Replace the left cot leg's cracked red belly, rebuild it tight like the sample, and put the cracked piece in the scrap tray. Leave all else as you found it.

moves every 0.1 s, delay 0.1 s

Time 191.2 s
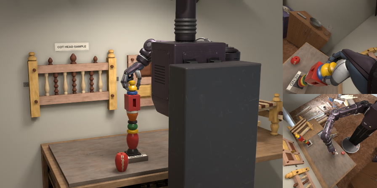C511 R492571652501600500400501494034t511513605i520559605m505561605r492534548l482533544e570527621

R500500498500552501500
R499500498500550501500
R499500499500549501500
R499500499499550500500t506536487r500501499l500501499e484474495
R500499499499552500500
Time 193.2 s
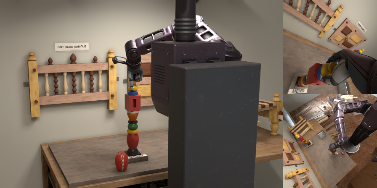C511 R492571653500600500509500600034t511514604i521559605m505561605r492536547l482535543e554505614

hold
hold
Rt509536487
R499499498500504500500
R499499498500511500500e486494495
R499499498500517500500
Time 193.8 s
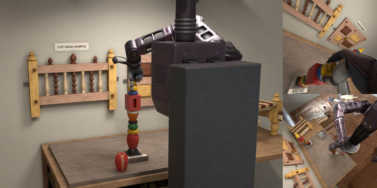C511 R492571653500600500512500599034t512514604i521559605m505561605r492536547l482535543e552505614

R500499498500520500500e480496493
R500499498500516500500
R500499498500509499500
hold
hold
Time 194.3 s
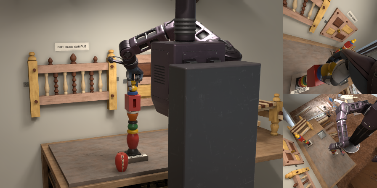C511 R492571653500600500534500594034t511514604i521559605m505561605r492536547l482535543e546504612

Rt510536487
hold
R501499498
hold
hold
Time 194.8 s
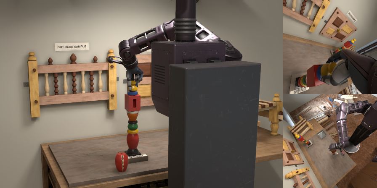C511 R492571653500600500533500594034t513513605i521559605m505561605r492536547l482535543e547504612

hold
Rt505520496i498490498m500490497
Rt499500500i500499500m500499500
Rt500498500i500502500m500502500
Rt500497500i500504500m500504500
Rt501493499i500511499m500510499r500500501l500500501
Ri499513499r500497503l500499502
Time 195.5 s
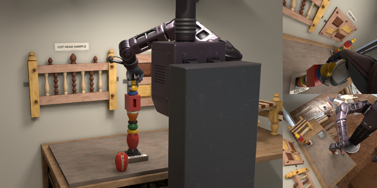C511 R493571653500600500534500594041t512510605i521563606m505564606r492536547l482535543e547504612

Rt500497500m500506500r500499504l501498505
Ri499502500r500499503l500499503
Rt500502500r500501504l500500502
Rl500500501
Rt500501500r500500503
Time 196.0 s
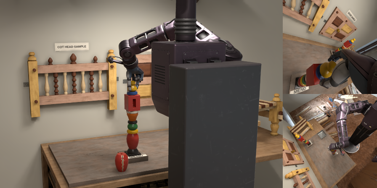C511 R493571653500600500534500594053t512506604i520572605m505572605r492535552l482533547e546504612

Ri500499500l500500501
Rl500500501
R500498499t500497500i500503500m500503500r500499501l500500501
R500491499l501500502
R500482498e501487495
R502473495e503478491
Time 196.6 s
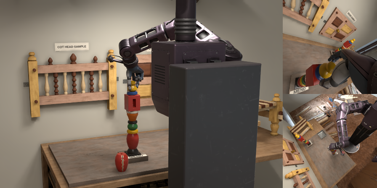C511 R493568653500600500534500594058t512504604i520575605m505575605r492534555l482533549e547502611

R506471490e507476490
R512478484e514479493
R517490479e517479493
R520504474500499500500e516480492
R520515471500497500500t500495500i500505500m500505500e515486494
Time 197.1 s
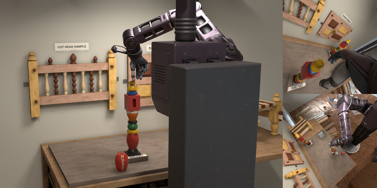C511 R499560645500600500534500594058t512504604i520575605m505575605r492534555l482533550e553491607

R515526468500492500500t500492500i500507500m500507500e512495499
R509535468499487500500e507504504
R504543468499484500500
R499546469500482500500
R496548471500481499500
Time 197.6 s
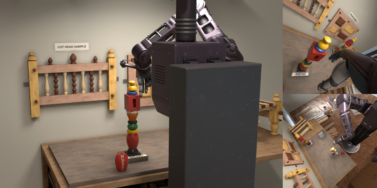C511 R504578631500600500513500599073t512496604i520582605m505582605r492534555l482533550e555493609

R493549472500480499500e489532514
R488549476499480500500e489540516
R484548480500481500500e490547516
R478548486500481500500e491552514
R473548489500481500500e492558511
